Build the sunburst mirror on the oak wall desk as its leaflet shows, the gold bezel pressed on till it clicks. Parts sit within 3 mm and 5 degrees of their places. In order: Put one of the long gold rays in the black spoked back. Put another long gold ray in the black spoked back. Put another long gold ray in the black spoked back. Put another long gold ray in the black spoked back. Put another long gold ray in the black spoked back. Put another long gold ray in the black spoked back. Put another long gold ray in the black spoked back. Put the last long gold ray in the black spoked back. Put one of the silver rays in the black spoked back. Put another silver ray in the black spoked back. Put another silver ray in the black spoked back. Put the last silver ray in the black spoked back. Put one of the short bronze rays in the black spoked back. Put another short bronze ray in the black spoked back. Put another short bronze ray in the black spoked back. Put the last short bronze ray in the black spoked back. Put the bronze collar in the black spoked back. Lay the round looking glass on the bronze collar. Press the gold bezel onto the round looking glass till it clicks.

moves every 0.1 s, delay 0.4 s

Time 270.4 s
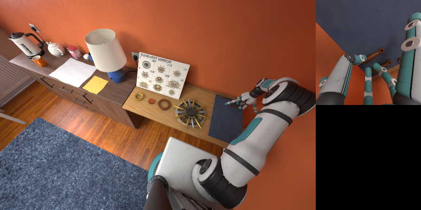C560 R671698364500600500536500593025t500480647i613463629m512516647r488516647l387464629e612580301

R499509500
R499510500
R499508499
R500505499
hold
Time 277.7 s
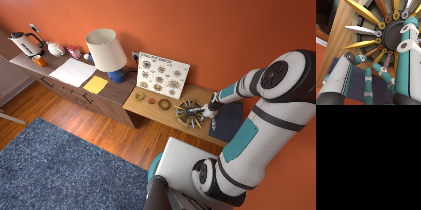C560 R589693336501600500570500571025t500479647i608465633m512516646r488517647l394466635e573542288

R560499525502493499500
R560499526502493498500
R560499526502492498500l496499496
R560499526502492498500
R561500526502493498500
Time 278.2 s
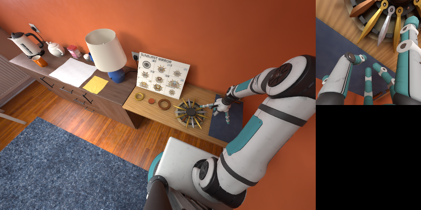C560 R618693349501600502560498580025t500479647i609465633m512516646r488517647l391465633e585549292

R560500526502493499500l498499498
R556499524502493499500
R551500522502493498500
R540506518502495498500l496499496
R529511513502497498500
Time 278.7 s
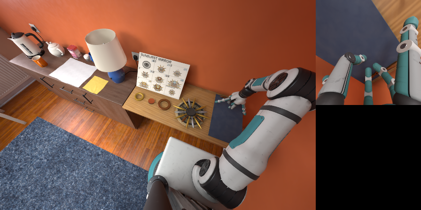C560 R651693364502600505548494587025t500479647i609465633m512516646r488517647l391465633e600563298

R517511507501498499500
R507508502l498499498
hold
R500500500
R499499500l496499496
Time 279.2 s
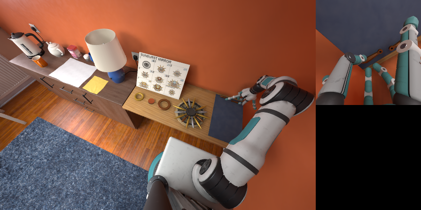C560 R673696373503600508540492591025t500479647i609465633m512516646r488517647l391465633e612582303

hold
hold
Rl498499498
hold
R499498499
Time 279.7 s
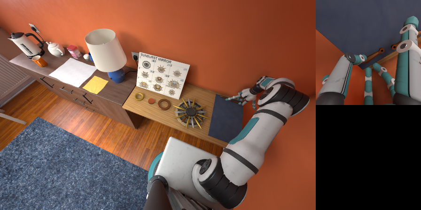C560 R675698374503600508539492592025t500479647i609465633m512516646r488517647l391465633e613586303

Rl496499496
R499499499
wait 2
R500502499
R500505500499500500500
R500508500
R499509500
R499506499500500500500
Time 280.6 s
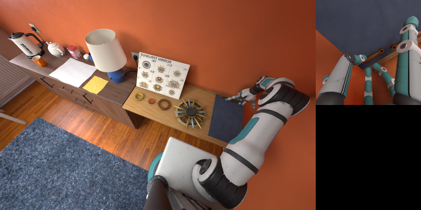C560 R675698374503600508539491592025t500479647i609465633m512516646r488517647l391465633e613586303

R499503499
R499502496
R498500494
R497499493
R497499493
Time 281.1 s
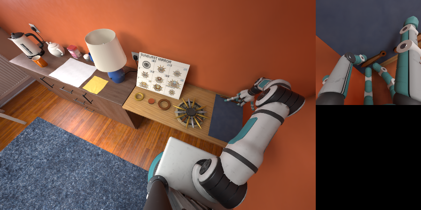C560 R675703374503600507539493592025t500479647i609465633m512516646r488517647l391465633e614589304

R497499493
R497499493
hold
hold
R500499501498500501500
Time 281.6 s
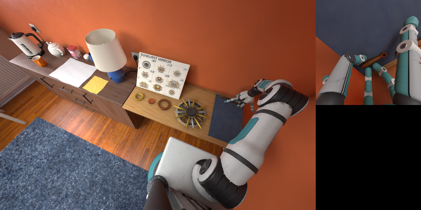C560 R674703372503600507539492592025t500480647i609465633m512516646r488517647l391465633e613587304

R501500503496500501500
R501500503496500502500
R501500503496500502500
R501500501
R499501500
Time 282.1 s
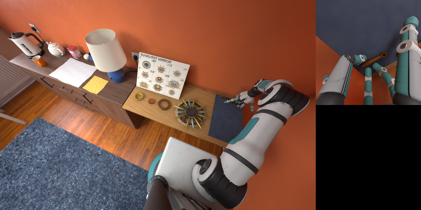C560 R673703371502600506539494592025t500480647i609465633m512516646r488517647l391465633e613586304

R499500499
hold
Rr500500499
hold
Rt500502500m499499500r502498500
Rt500505500m497496500r503497500
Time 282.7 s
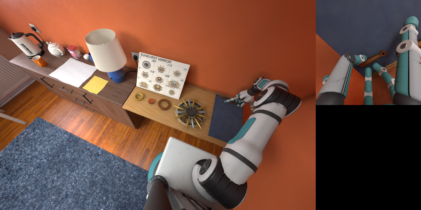C560 R674704372500600500539500592025t500480647i609465633m512516646r488517647l391465633e614592305

hold
Rt500505500m497496500r503496500
Rt500503498i503499497m498498499r502497499l497499497
Rt500504498i501499499l499499499
Rt500505497i499500500m498497498r502497498l500499500
Ri499500501l501500500
Rt500504499l501501501
Rr501498499
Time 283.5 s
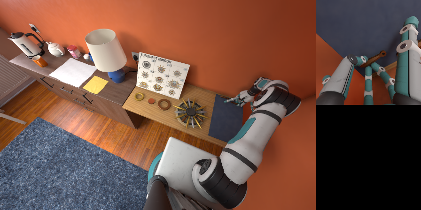C560 R674704372500600500539500592016t500484647i609465633m509512647r491513647l391465633e614592305

Ri500500499l504501503
R499499499t500504498i499500500l502501502
R498492499500499500500
R495484499500498500500i496501503l501500500
R485475498500494500500l499500499
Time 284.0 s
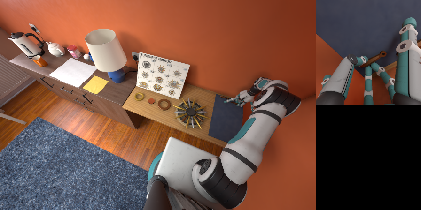C560 R674704372500600500539500592015t500484647i607465634m509512646r491513646l393465634e614592305

R472473497500489500500
R457481497500484500500l502501501
R445492497500479500500
R438498496500476500500
R435499496500475500500
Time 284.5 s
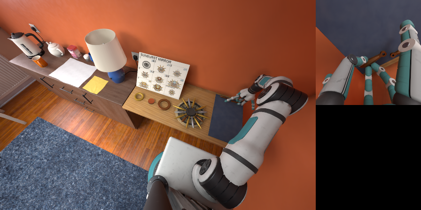C560 R669696372500600500532500595015t500485647i603466637m509512646r491513646l395466636e612585304

R433499496500475501500
R433499496499475501500
R434499495499474500500
R434499495500474501500
R436499495500475501500
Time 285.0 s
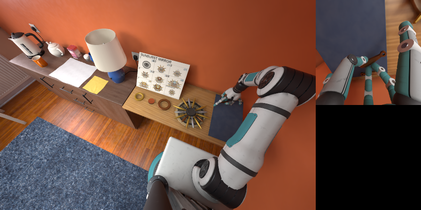C560 R637693370501600501490499599015t500485647i602467638m509512646r491513646l398467638e597566303

R440500496500477501500
R450503496500481501500
R463505497500486501500
R479505497500492501500
R491503498500496501500
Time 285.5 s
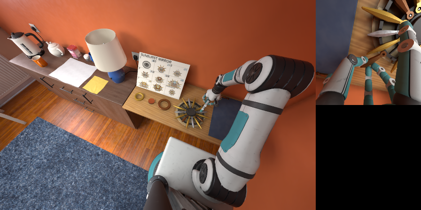C560 R601693368501600500444500583015t500485647i602467638m509512646r491513646l398467638e580556302

R497501498
hold
R500499499
hold
hold
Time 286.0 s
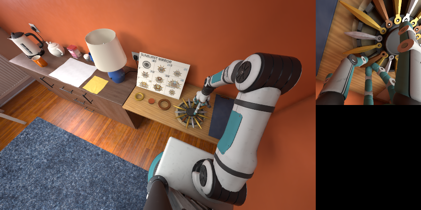C560 R586695367500600500429500571015t500485647i602467638m509512646r491513646l398467638e572554303

Rm499496499l501500501
hold
R502499498
hold
R501499499
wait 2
